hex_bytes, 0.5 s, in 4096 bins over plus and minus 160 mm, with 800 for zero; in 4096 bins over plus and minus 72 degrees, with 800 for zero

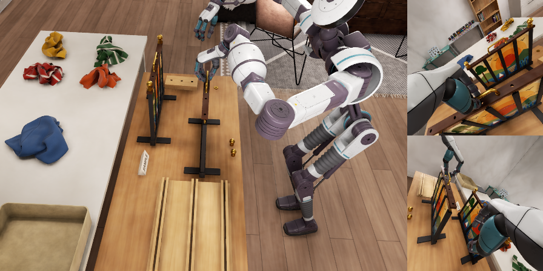R 51 1017 1893, -11 99 -13, -65 -17 -74, 41, tips 21 27 153, 30 88 155, 6 88 154. L 56 1014 1511, 0 100 1, 100 0 -3, 4, tips 22 -44 153, 30 -68 155, 6 -69 154. Base. Camera 1453, 3 67 74, 100 -4 0

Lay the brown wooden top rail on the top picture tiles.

800800800800800800A828008008008008008008008008007FE7FD84C8007FF7EBFFF800800800800800800800800800800800800
